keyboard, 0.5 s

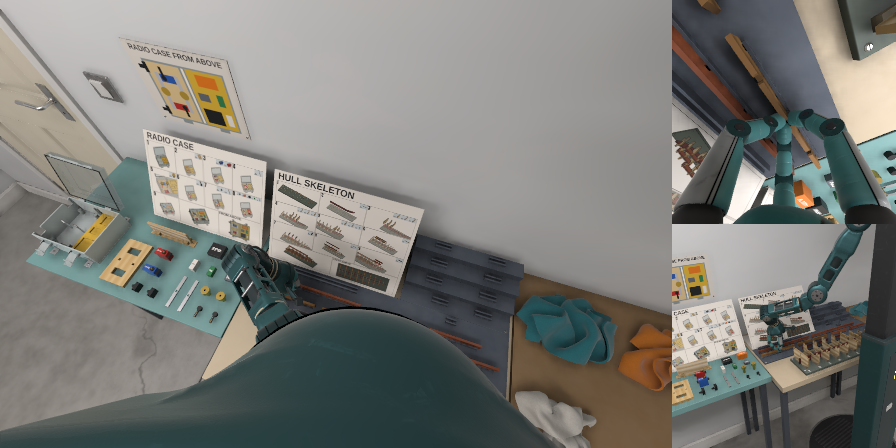R -154 885 315, -1 100 -2, -98 -1 -18, 2, tips 0 -7 151, 12 7 153, -6 4 151. Base. Camera 1716, 0 85 53, 100 0 0

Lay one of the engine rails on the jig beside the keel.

> r45 x2
